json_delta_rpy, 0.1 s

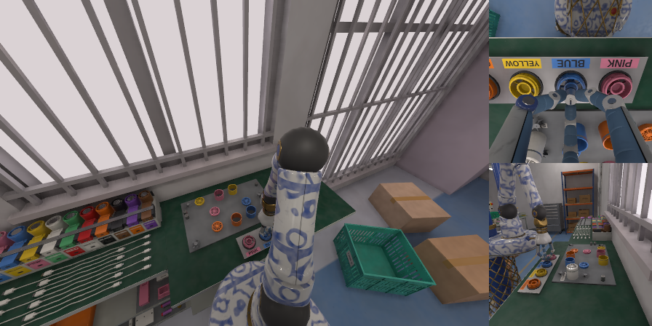R 337 -145 817, 0 0 -100, 50 86 0, 15, tips 0 -15 146, 14 8 146, -13 8 146. Base. Camera 17 116 1549, 70 -32 -63, -42 -91 0

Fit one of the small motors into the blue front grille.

{"arm": {"position": {"x": -0.8, "y": 0.3, "z": -3.7}, "grip": 0.00}}
